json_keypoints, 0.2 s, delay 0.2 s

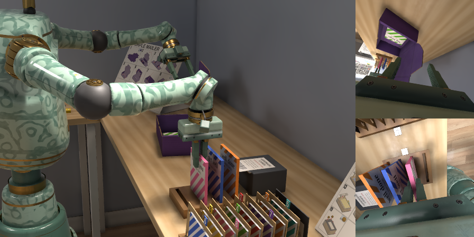R 495 -427 129, 0 0 -100, -100 -8 0, 9. L 615 238 215, 23 -64 -73, 94 33 1, 70. Base. Camera 161 -1581 647, 22 92 -31, 97 -23 1
{"right": {"points": [494.6, -427.3, 248.8, 509.2, -425.5, 128.9, 480.6, -428.0, 128.8]}, "left": {"points": [587.2, 315.3, 302.9, 657.1, 252.9, 215.6, 572.5, 223.6, 214.7]}, "base": [0.0, 0.0, 0.000]}

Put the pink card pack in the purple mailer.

{"right": {"points": [494.9, -426.5, 306.0, 509.1, -424.8, 186.0, 481.3, -427.1, 185.9]}, "base": [0.0, -0.1, 0.000]}
